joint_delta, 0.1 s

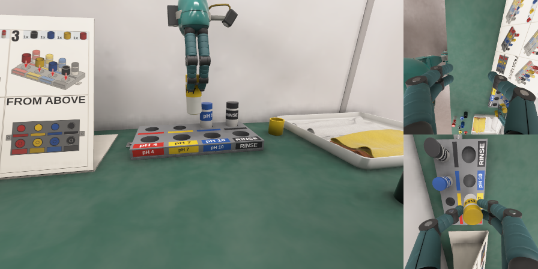R joints 113 41 -76 67 -83 94 51, 597 -89 964, -1 -1 -100, -100 0 1, 24, tips 0 -20 145, 12 19 146, -12 22 146. L joints 129 87 -66 114 -55 110 63, 370 249 1152, 0 1 -100, 100 -1 0, 64, tips 0 41 145, 12 -40 147, -12 -40 147. Torso joints 425. Base. Head -12 20. Camera 194 -19 999, 92 -20 -34, -21 -98 0

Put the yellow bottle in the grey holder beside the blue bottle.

R499505501508501499503485t500510497i500492498m500492498 L503499501503502500505501t500500500i500500500m500500500 B521521501
